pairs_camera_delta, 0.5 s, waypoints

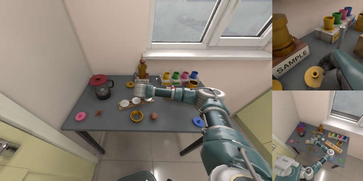R 64 -15 738, -26 16 95, 91 -29 29, 36, tips 15 11 125, 15 80 126, 7 44 74, -10 40 66, -21 39 59. Base. Head -13 44. Camera 518, 0 -72 -70

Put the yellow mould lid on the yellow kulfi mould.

position x=+3 y=-46 z=-44 rotation rx=-0.2 ry=-0.4 rz=-0.3 grip=-17 thumb thumb_x=+0 thumb_y=+16 thumb_z=-2 index index_x=+1 index_y=-16 index_z=-2 middle middle_x=+0 middle_y=+0 middle_z=-5 ring ring_x=+0 ring_y=+0 ring_z=-5 little little_x=+2 little_y=+1 little_z=-5 | base forward=+0 left=+0 turn_left=+0.0
